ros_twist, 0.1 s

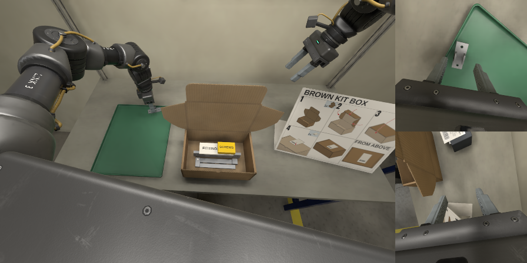R 669 -204 323, -8 41 -91, 98 19 0, 60. L 601 381 55, 0 0 -100, -87 -49 0, 56. Base. Head 14 59. Camera 118 16 699, 51 12 -85, 24 -97 0

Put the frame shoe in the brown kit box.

right_twist: {linear: {x: 0.000, y: 0.000, z: 0.000}, angular: {x: 0.00, y: 0.00, z: 0.00}}
right_gripper: {position: 0.060}
left_twist: {linear: {x: 0.000, y: 0.000, z: 0.000}, angular: {x: 0.00, y: 0.00, z: 0.00}}
left_gripper: {position: 0.056}
cmd_vel: {linear: {x: 0.000, y: 0.000}, angular: {z: 0.00}}
head: {pan: 0.00, tilt: 0.00}
